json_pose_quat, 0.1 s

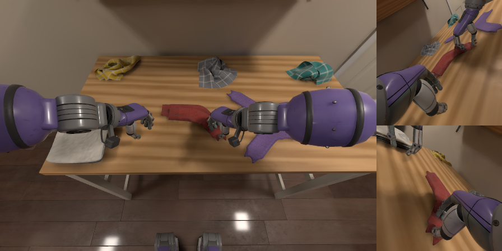R 445 -106 816, 1 1 -100, 82 57 1, 25, tips 15 27 124, 21 67 125, 4 66 125, -13 66 122. L 419 150 862, 1 -1 -100, -82 57 -1, 32, tips 15 -23 124, 21 -70 125, 4 -70 125, -13 -70 121. Base. Head 0 57. Camera 153 0 1307, 54 0 -84, 0 -100 0
{"right": {"position": [0.445, -0.106, 0.816], "rotation": [0.004, 0.466, 0.885, 0.006], "gripper": 0.025, "thumb": [0.015, 0.027, 0.124], "index": [0.021, 0.067, 0.125], "middle": [0.004, 0.066, 0.125], "ring": [-0.013, 0.066, 0.122]}, "left": {"position": [0.419, 0.150, 0.862], "rotation": [0.001, -0.461, 0.887, -0.004], "gripper": 0.032, "thumb": [0.015, -0.023, 0.124], "index": [0.021, -0.070, 0.125], "middle": [0.004, -0.070, 0.125], "ring": [-0.013, -0.070, 0.121]}, "base": [0.000, 0.000, 0.000], "head": [-0.001, 0.999]}

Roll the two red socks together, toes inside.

{"right": {"position": [0.446, -0.106, 0.813], "rotation": [0.002, 0.466, 0.885, 0.003], "gripper": 0.017, "thumb": [0.015, 0.032, 0.124], "index": [0.021, 0.063, 0.125], "middle": [0.004, 0.062, 0.125], "ring": [-0.013, 0.060, 0.122]}, "left": {"position": [0.420, 0.150, 0.862], "thumb": [0.015, -0.024, 0.124]}}
